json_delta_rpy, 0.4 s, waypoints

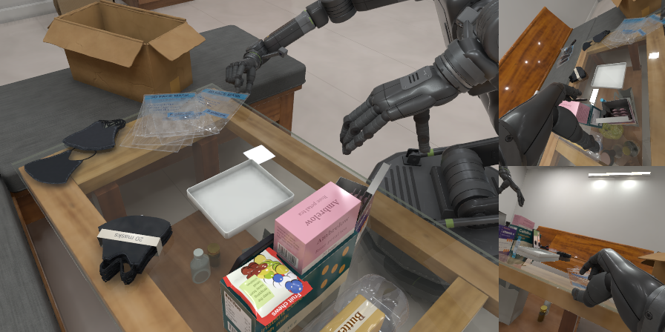R 684 -61 28, -4 82 -58, 39 55 74, 19, tips 15 23 124, 15 70 126, 6 43 74, -10 40 66, -21 39 59. L 352 479 279, 0 0 -100, -100 0 0, 96, tips 15 12 123, 21 -106 124, 4 -106 125, -13 -107 122, -28 -104 102. Camera 476 1017 664, 13 -75 -65, -99 -17 0

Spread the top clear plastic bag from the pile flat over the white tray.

{"right": {"position": {"x": 0.0, "y": 0.7, "z": 7.7}, "grip": 0.17, "thumb": {"thumb_x": 0.0, "thumb_y": 2.0, "thumb_z": 0.0}, "index": {"index_x": 0.0, "index_y": -4.0, "index_z": 0.0}, "middle": {"middle_x": -0.2, "middle_y": 0.1, "middle_z": 0.1}, "ring": {"ring_x": 0.1, "ring_y": 0.2, "ring_z": 0.6}, "little": {"little_x": -0.4, "little_y": 0.0, "little_z": 0.5}}, "left": {"position": {"x": 0.0, "y": 0.2, "z": -0.2}, "rotation": {"roll": 0.1, "pitch": 0.0, "yaw": 0.0}}}
